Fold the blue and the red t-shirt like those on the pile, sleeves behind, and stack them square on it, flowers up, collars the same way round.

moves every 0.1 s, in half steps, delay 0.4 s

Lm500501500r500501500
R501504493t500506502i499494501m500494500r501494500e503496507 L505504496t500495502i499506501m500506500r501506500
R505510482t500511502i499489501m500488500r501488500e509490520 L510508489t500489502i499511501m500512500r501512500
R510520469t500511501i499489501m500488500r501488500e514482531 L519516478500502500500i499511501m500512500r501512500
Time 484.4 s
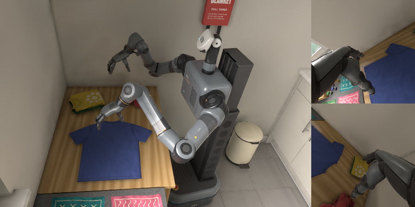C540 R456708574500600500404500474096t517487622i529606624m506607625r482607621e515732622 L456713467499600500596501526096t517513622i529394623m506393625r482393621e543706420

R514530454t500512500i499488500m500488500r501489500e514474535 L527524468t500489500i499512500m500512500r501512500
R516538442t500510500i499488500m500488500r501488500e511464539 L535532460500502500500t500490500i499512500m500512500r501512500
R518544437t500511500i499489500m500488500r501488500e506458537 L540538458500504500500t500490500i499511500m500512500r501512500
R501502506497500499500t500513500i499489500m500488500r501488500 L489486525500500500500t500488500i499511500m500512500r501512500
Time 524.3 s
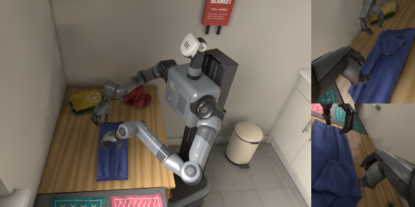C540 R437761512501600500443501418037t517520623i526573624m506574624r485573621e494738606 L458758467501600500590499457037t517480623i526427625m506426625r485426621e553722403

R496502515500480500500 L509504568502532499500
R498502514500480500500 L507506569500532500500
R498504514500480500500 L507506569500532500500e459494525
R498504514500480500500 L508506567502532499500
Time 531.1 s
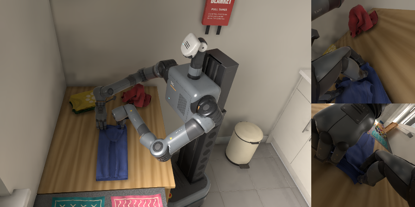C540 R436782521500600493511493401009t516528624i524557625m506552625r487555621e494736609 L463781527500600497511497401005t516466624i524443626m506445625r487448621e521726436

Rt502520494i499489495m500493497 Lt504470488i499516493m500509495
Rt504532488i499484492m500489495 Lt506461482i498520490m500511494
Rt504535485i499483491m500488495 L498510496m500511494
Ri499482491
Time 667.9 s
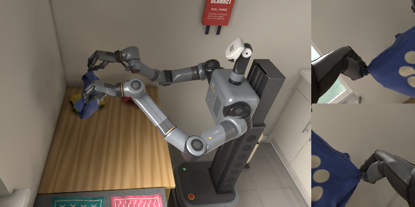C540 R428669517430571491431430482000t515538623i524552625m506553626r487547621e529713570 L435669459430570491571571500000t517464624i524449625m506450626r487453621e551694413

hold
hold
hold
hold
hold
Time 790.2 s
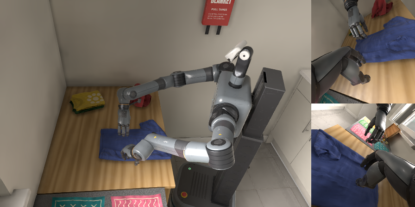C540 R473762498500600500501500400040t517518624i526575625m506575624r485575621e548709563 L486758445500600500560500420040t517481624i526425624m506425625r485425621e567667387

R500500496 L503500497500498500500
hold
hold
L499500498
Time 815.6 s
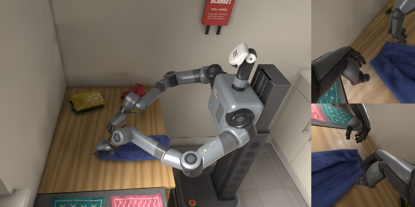C540 R461764496500600500418500442033t517522624i526572625m506571624r485572621e540721579 L449765457500600500598500478033t517478623i526428625m506428625r485428621e552711408

R500500511500502500500 L497500512
R501498508 L498498510500502500500
R500498509500502500500 L498498510
hold
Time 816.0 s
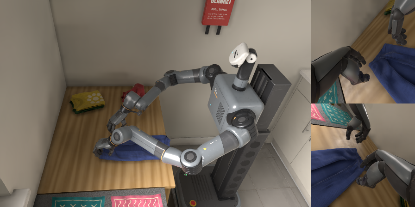C540 R461764498500600500418500443033t517522624i526572625m506571624r485572621e540721581 L448765460500600500597500476033t517478623i526428625m506428625r485428621e552711410

hold
R502500499
hold
hold
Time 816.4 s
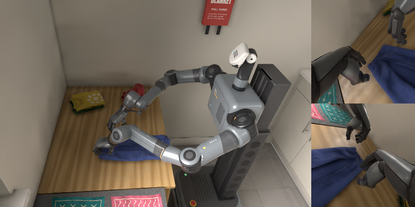C540 R461764500500600500417500444033t517522624i526572625m506571624r485572621e541721583 L448765461500600500597500475033t517478623i526428625m506428625r485428621e551711412

R492500497 L498500501
R481500493 L497500503
R468502488500502500500 L495500504
R460504485500504500500 L494504505
R455506483500504500500 L492506506
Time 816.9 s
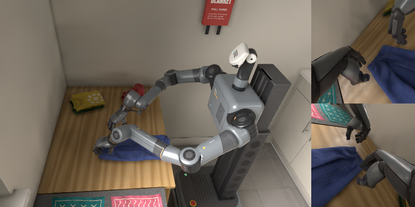C540 R461764500500600500417500445033t517522624i526572625m506571624r485572621e541721583 L447765462500600500597500475033t517478623i526428625m506428625r485428621e551711412

R454508481500504500500 L490508507
R459512481 L490510507
R463516486501504502500 L491512504
R467518486501504502500 L492514506
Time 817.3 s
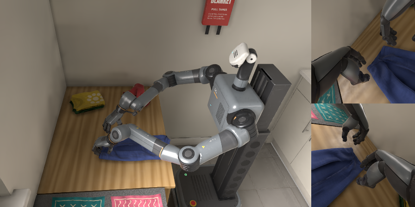C540 R454765498500600500416500446033t517522624i526572625m506571624r485572621e538720577 L446765463500600500597500475033t517478623i526428625m506428625r485428621e550711414

R473520488500504500500 L492514506
R478520490498504501500 L491518504
R483524492499504503500 L491520504
R488532492501502502500 L491530504
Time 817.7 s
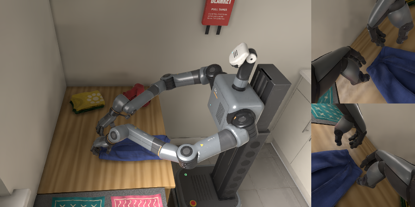C540 R445768494500600500414500448033t517522624i526572625m506571624r485572621e534719567 L444768464500600500597500475033t517478623i526428625m506428625r485428621e549712417

R493540494 L491538504
R497538497 L495540502
R498534501 L498534501
R500524500 L500524500
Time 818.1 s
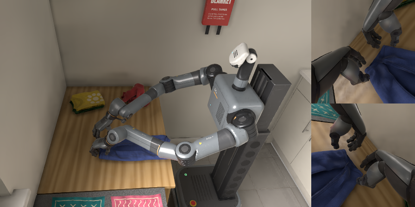C540 R440773492500600500413500451033t517522624i526572625m506571624r485572621e533719560 L442772465500600500597500475033t517478623i526428625m506428625r485428621e548713421

R501516502 L502516499
R502512499 L502510499
hold
R500512500t500499500 L497508499500500500500t500501501
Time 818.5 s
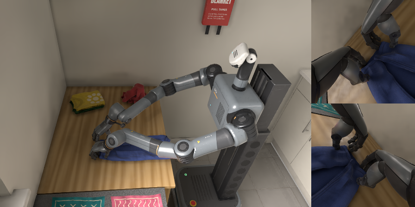C540 R439781491500600500413500450033t517522624i526572625m506571624r485572621e533721555 L441780465501600500597499475034t517478623i526428625m506428625r485428621e547716427

hold
Rt500503500i500497500m500498500r500497500 Lt500499501i500502500m500503500r500502500
R501512502t500504500i499495500m500496500r500495500 L502510499t500495500i500504500m500505500r500504500
R503512503i499494500m500496500 L504510498t500494500i500504500m500505500r500504500
R503512503t501504500i499494500m500496500r500495500 L503510497t501494500i500504500m500505500r500504500
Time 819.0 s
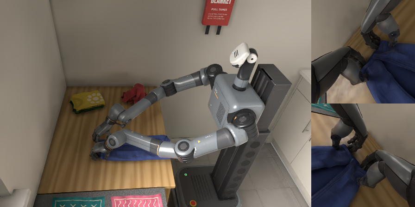C540 R439781491500600500413500450033t516522623i526572625m506571624r485572621e533722554 L441781466500600500597500475033t517478623i526428625m506428625r485428621e547716428

R502512504t501504500i499494500m500496500r500495500 L503510497t501495500i500504500m500505500r500504500
R502512504i499494499m500496500r500495500 L503510497t501495500i500504500m500505500r500504500
R503512503t501504500i499494499m500496500r500495500 L503512497t500494500i500505500m500505500r500504500
R503512503t500504500i499494500m500496500r500495500 L504512498t500494500i500505500m500505500r500504500
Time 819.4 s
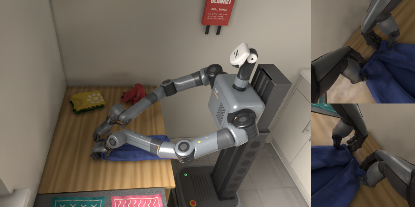C540 R440781491500600500413500450026t516525623i525567625m506568624r486568621e534722555 L442781465500600500597500475026t516475624i525432625m506433625r486432621e547716427

R503512503m500496500r500495500 L504512498t500494500i500505500m500505500r500504500
R502512504t501504500i500495500m500495500r500495500 L503512497t501493500i500505500m500505500r500504500
R502512505t501504500i499494499m500495500r500495500 L503512497t501493499i500505500m500506500r500504500
R504512505t501504500i499493499m500495500r500495500 L503514497t501492499i499506500m500506500r500504500
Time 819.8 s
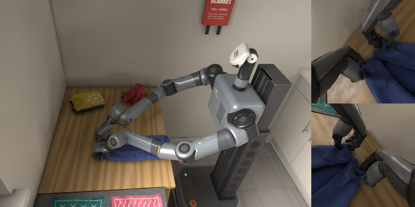C540 R441781492500600500413500450017t516528623i525560624m506563624r486562621e534722556 L443781465500600500597500475016t516470624i525437625m506439625r486437621e548717426

Rt500504501m500495500r500495500 L503514497t501497499i499506499m500506499r500504500
R502512504t501504500i499494499m500494499r500495500 Li499507499m500507499r500505500
Rt501505500i499493499m500494500r500495500 Li499507499m500507499r500505500
Rt501503499i500497499m500494499r500495500 Lr500505500
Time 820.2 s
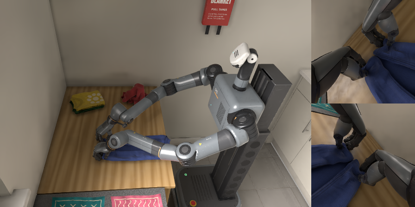C540 R442781492499600500413500450008t516532623i524555625m506558625r487556621e534723558 L444781465500600500597500475006t516466624i524442625m506444625r486441621e549717424

Rt501502500m500494500 Lt501492498i500505498m500504498r501506500
Rt501505499i500496499m500498499 Lt502479493i499512495m500507496
Rt502519494i499489496m500495497 Lt504467486i499518491m500511493
Rt504531488i499482492m500492495 Lt505464483i498520490m500512493
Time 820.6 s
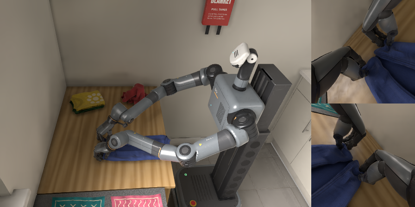C540 R442781492499600500413499450003t516534624i524553626m506554625r487550621e535723559 L444781465500600500597500475003t517466624i524446626m506448626r487447621e549717423

Rt505537483i498478489m500489494
Lm500513493
R499508503 L501508497500500500500
R500500504500502500500 L501500497
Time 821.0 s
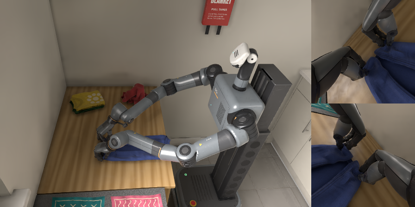C540 R442781492499600500413499450002t516534624i524551625m506552625r487547621e535723559 L444781465500600500597500475001t516465624i524447625m506448626r487452621e549717423

R502490504499500503500 L503488497499500503500i498521490
R506476504500500504500i498477489e501494526 L507474497498500505500
R511462504501500506500 L511462500499500507500e507488466
R514456502499500507500 L513456500499500507500
R517456503499500507500 L518454501499500507500
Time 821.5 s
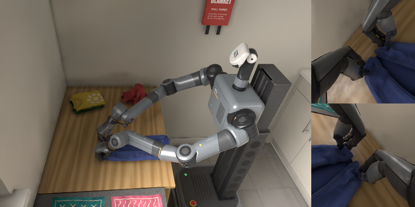C540 R442781492500600500413500451000t516536624i524552625m506552625r487547621e535723559 L444781465500600500597501475000t516464624i524447625m506448626r487452621e549718422

R520456504499500507500 L520456500501500506500
R523458503500500509500 L524458500501500506500
R526460504500500509500 L527460501499500507500
R528462505499500507500 L529464502499500507500
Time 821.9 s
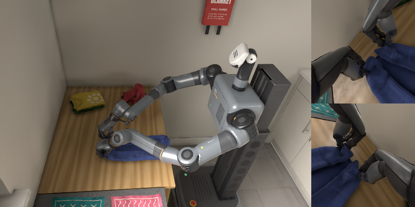C540 R444774493495600499413495451000t516536624i524552625m506552625r487547621e535722565 L446773465495600499597505475000t516464624i524446625m506448626r487452621e551716416

R530466504501500506500 L531466501499500507500
R533470505501500506500 L534470502499500507500
R535472504499500507500 L534472502499500507500
R537472505499500507500 L538474502499500507500
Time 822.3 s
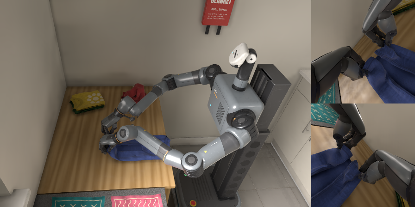C540 R449765493489599498414489451000t516536624i524552625m506552625r487547621e537722573 L451764466489599499596510475000t516463624i524446625m506448626r487452621e554715408

R540474506499500507500 L542474505499500507500e519496474
R542478505499500507500 L541476503499500507500e519494474
R537482505501500506500 L537482503499500507500
R530486504500498504500 L529488502
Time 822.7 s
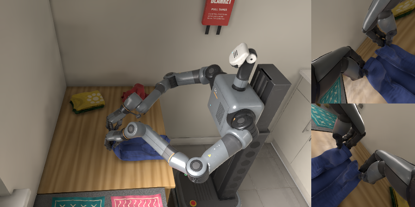C540 R456758494483599498414484451000t516536624i524552625m506552625r487547621e540723579 L458757466483599498595516475000t516463624i524446625m506448626r487452621e559715402

R521492503502500504500e507494516 L521492502499500503500
R512496501501500502500e501494508 L512498501
L504500500
hold
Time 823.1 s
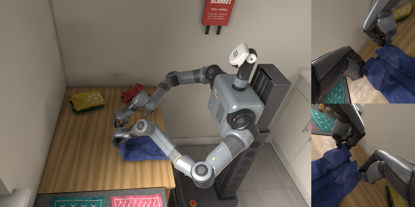C540 R464752495477597497415479452000t516536624i524552625m506552625r487547621e544724585 L466752467477597497594521475000t516463624i524446625m506448626r487452621e563715396

hold
hold
B498500500
B488500500
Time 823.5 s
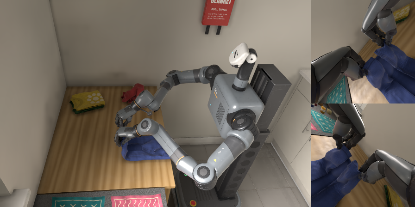C540 R467751495476597497416477451000t516536624i524552625m506552625r487547621e545724587 L469751468476597497594523475000t516463624i524446625m506448626r487452621e565715395

B473500500
B458500500
B450500500
B449500500
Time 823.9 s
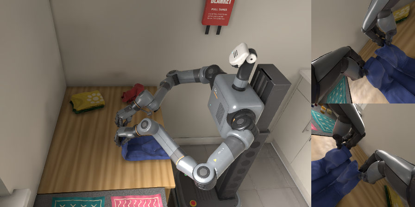C540 R467751495476597497416478451000t516536624i524552625m506552625r487547621e545724587 L469751468476597497594522475000t516463624i524446625m506448626r487452621e565715395

B454500500
R494506501 B465500500
B482500500
hold
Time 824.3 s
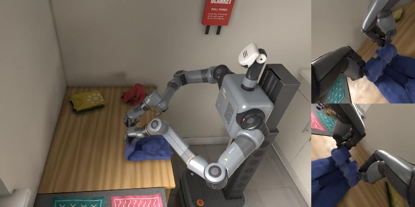C540 R483751497476597497416478451000t516536624i524552625m506552625r487547621e561724589 L485751470476597497594522475000t516463624i524446625m506448626r487452621e581715397

hold
hold
hold
hold
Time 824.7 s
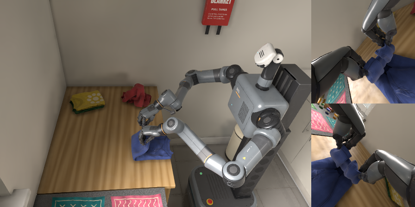C540 R500751500475597497416477451000t516536624i524552625m506552625r487547621e576724591 L501750472476597497594523475000t516463624i524446625m506448626r487452621e596715399

hold
hold
L500502500
R507500501 L506500499
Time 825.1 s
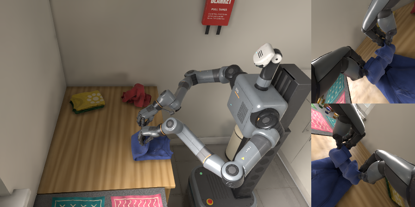C540 R498752499476597497416478451000t516536624i524552625m506552625r487547621e576724591 L500751472476597497594522475000t516463624i524446625m506448626r487452621e596715399

R514500502499500503500 L515500500500500504500
R523504503499500507500 L524504500499500507500
R528508505499500507500 L531508501499500507500
R534510507500500509500 L535510500499500507500
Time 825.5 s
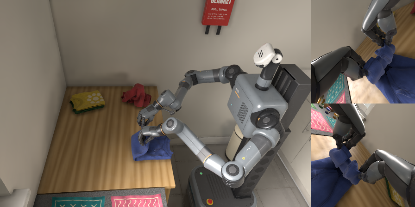C540 R498751500476597497416478451000t516536624i524552625m506552625r487547621e576724591 L500751472476597497594522475000t516463624i524446625m506448626r487452621e596715399

R538512507500500509500 L538512501500500509500
R538516507500500509500 L538514501498500510500
R536516506500500509500 L538516501498500510500
R536518506500500511500 L538518501498500510500
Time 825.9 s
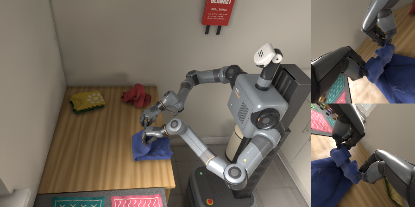C540 R503752500472596496417474451000t516536624i524552625m506552625r487547621e579726593 L505752472472596496593526475000t516463623i524446625m506448626r487452621e599717397

R536520506500500511500 L536518501498500510500
R536524506500500509500 L536520501499500512500e527516492
R534526507498500510500 L535524504499500512500
R532528507499500512500e533516516 L532528503498500510500
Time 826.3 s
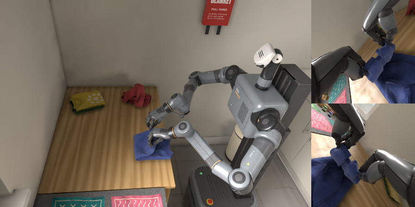C540 R511755501466594495419468452000t516536624i524552625m506552625r487547621e585730597 L513755473465594496591532474000t516463623i524446625m506448626r487452621e605721394

R532528507500500511500e532514512 L532528503500500509500t505466484
R529530506500500511500 L530530504500500509500
R527532505500500511500 L528530503498500510500
R525536506500500509500 L527534501499500512500
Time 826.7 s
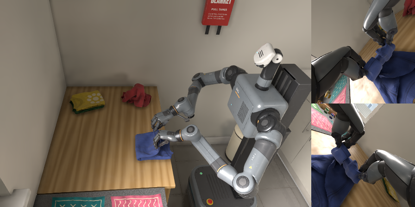C540 R518760502458591494422461452000t516536624i524552625m506552625r487547621e593735600 L520759473458590494588540474000t516463623i524446625m506447626r487452621e611725393

R522534505498500510500 L522534501499500512500m500515492
R520532504498500510500 L518532501498500510500
R515530504500500509500 L515530500497500508500
R511524504501500506500 L512524501498500505500
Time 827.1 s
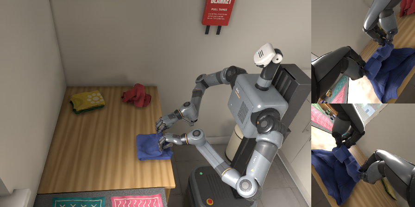C540 R524766503451587493425454452000t516536624i524552625m506552625r487547621e600739602 L526765474451587494585546474000t516463624i524446625m506447626r487452621e617731393

R506518504500500504500 L506518499500500504500i498523490
R502510504 L504510498
Re496496502 Le497496497
R498500501 Lt505466483
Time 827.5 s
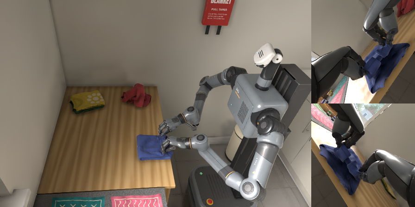C540 R529772503445583492429448453000t516536624i524552625m506552625r487547621e608743602 L531772475445583493581552473000t516462624i524446626m506447627r487452621e623735394

hold
hold
R502504504501500502500 L502504499498500501500
R503508503502500504500 L504506498499500503500
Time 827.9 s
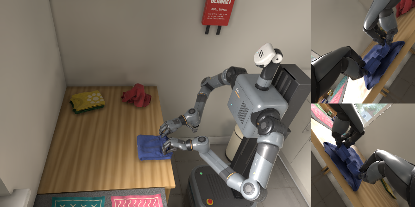C540 R530775504443582492430447453000t516536624i524552625m506552625r487547621e609743602 L532774475443582493580553473000t516463624i524446626m506447627r487452621e624736394

R505508502502502504500 L506508499
R505508502 L506508499499498503500
R506510504499500503500 L506510499500498504500
R506510504500500504500 L505510498500500504500
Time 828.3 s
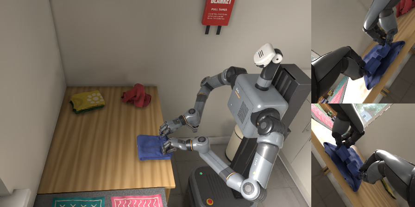C540 R530775504443582492430446453000t516536624i524552625m506552625r487547621e609743602 L532774475443582493580554473000t516463624i524446626m506447627r487452621e624736394

R506510504500500504500 L505508498
R505508502 L505508498499500503500
R501506502501500502500
hold
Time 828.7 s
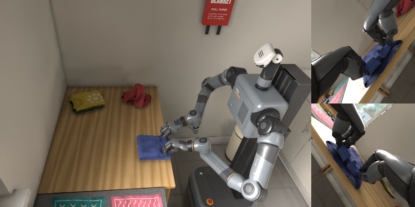C540 R531776504441580492431445453000t516536624i524552625m506552625r487547621e611744602 L533776475441580492579556473000t516463624i524446626m506447627r487452621e625737394

R499502503
hold
hold
hold
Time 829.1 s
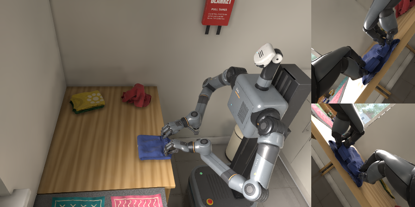C540 R532778504439579491433443453000t516536624i524552625m506552625r487547621e613745602 L535777475439579492577557473000t516463624i524446626m506447627r487452621e627738394

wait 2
R498500501500500496500t505532485i498478490m500490494r500502500 L497500499498500496500t505468485i498521491m500513493r500499500
R496498502502500490500t503517493i499492496m500500497r499508500 L497498499500500491500t503483493i499508496m500502496r499491501
R495496502502500486500t501495499i501511500m500512500r498519502 L495496498502500486500t501506499i501489500m500490498r499484501
R494496501502500481500t501484500i502520499m500515499r498527502 L494496496501500482500t500517500i501485499m500477500r498473502
R493494499503500479500t501480501i502520499m500519500r498519500 L493496499501500478500t500521500i502480499m500481499r498481500
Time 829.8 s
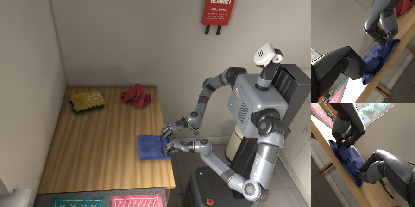C540 R532778504439579491432443453000t516536624i524552625m506552625r487547621e613745602 L534777475439579492578557473000t516463624i524446626m506447627r487452621e627738394

R495494498504500476500t500483501i502516499 L494494501504500474500t500516501r499490499
R495492498503500472500t500494500i501506499m500507500r500502498 L494492501503500472500t500506500i501493500m500497499r500498498
R493492499503500472500i500501500m500501500 L494492501503500472500i500499500e469474494
R493492499504500474500i500498500 L493494499504500474500t500499500m500501500e467472495
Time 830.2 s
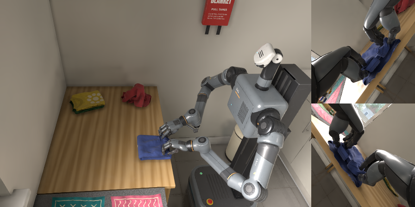C540 R532777504449586493426452452019t517529623i525565625m506565624r485569623e610743603 L534777475449585493584548473020t517471623i525436625m506433626r486432623e625736394

R494494496504500474500t500501500 L493494499504500474500t500499500
R494494496503500472500 L493494499503500472500
R493492499503500472500 L496494500503500472500
R494494501504500474500e462474493 L494494501504500474500
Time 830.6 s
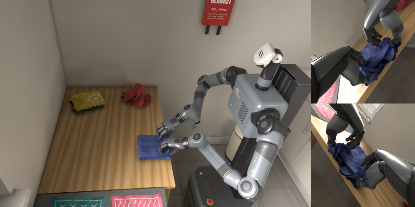C540 R531776504467594495418469451039t517519623i526575624m506574625r485574621e603740602 L533776475467594496592531474039t517481623i526426625m506426625r485426621e619732393

R495494498504500474500 L494494501504500474500
R495494498503500477500 L496494500503500477500
R495494498502500479500 L496494500502500479500
R497496499501500484500 L496496500501500484500
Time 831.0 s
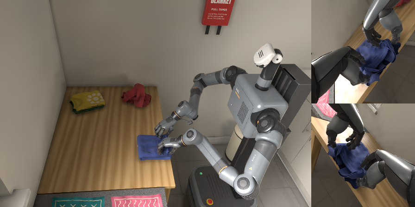C540 R530775504487599498414487451038t517519623i526574624m506574625r485574621e595736601 L532775475486599498596513475038t517481623i526426625m506426625r485426621e613727393

R497498499501500488500 L497498499501500488500
hold
R500498500
L500500500
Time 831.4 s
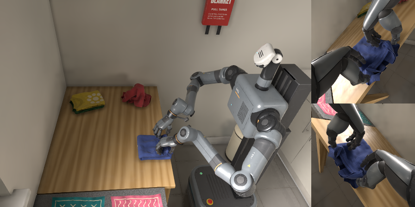C540 R530774504503600500413503450038t517519623i526574624m506574625r485574621e588732599 L532774475503600500597497475038t517481623i526426625m506426625r485426621e607723394

hold
hold
R504504500501500497500 L504502500501500497500
R509506500501500493500 L510506502501500493500
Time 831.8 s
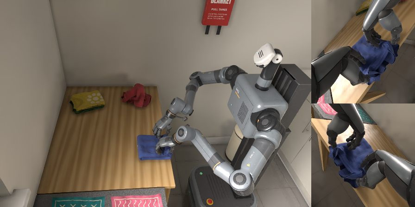C540 R529774503507600501413506451038t517519623i526574624m506574625r485574621e587731598 L532774475507600501597494475038t517481623i526426625m506426625r485426621e606722394

R515508500501500488500 L515508504501500488500
R520508500501500488500 L520508506501500488500
R527506501500500491500 L527506505501500493500
R532506503 L531506506500500496500
R535504504 L535504504
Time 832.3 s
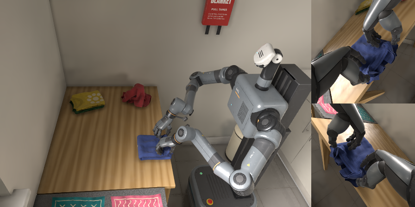C540 R531775504509600501413509451038t517519623i526574624m506574625r485574621e587731598 L533774475509600501596491475038t517481623i526426625m506426625r485426621e606722394

R537504505 L535502504
R536504506501500502500 L537504505501500502500
R537504503 L537504505499500503500
R537504503500500504500 L537502503499500503500e516500491
